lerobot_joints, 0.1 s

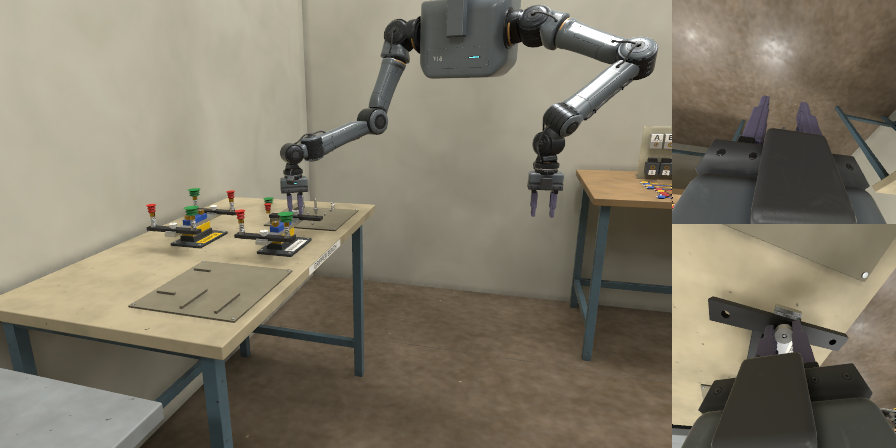R joints 20 6 21 61 9 -81 106, 503 -428 88, 0 1 -100, -69 72 1, 24. L joints 38 69 -80 108 -54 -27 135, 301 370 137, 0 0 -100, 30 -96 0, 41. Torso joints 704. Base. Camera 1864 684 544, -79 -54 -28, -56 83 -3
{"right_j1.pos": 19.7, "right_j2.pos": 5.7, "right_j3.pos": 20.9, "right_j4.pos": 60.7, "right_j5.pos": 9.5, "right_j6.pos": -81.3, "right_j7.pos": 105.6, "right_grip.pos": 26, "left_j1.pos": 37.5, "left_j2.pos": 69.2, "left_j3.pos": -80.4, "left_j4.pos": 107.6, "left_j5.pos": -54.3, "left_j6.pos": -27.5, "left_j7.pos": 135.0, "left_grip.pos": 44, "t1.pos": 704.1, "forward.pos": 0.0, "left.pos": 0.0, "turn_left.pos": 0.0}

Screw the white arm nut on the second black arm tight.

{"right_j1.pos": 19.9, "right_j2.pos": 5.7, "right_j3.pos": 20.8, "right_j4.pos": 60.4, "right_j5.pos": 10.0, "right_j6.pos": -81.6, "right_j7.pos": 106.1, "right_grip.pos": 38, "left_j1.pos": 37.5, "left_j2.pos": 69.2, "left_j3.pos": -80.4, "left_j4.pos": 107.5, "left_j5.pos": -54.3, "left_j6.pos": -27.5, "left_j7.pos": 135.0, "left_grip.pos": 44, "t1.pos": 704.2, "forward.pos": 0.0, "left.pos": -0.1, "turn_left.pos": 0.0}
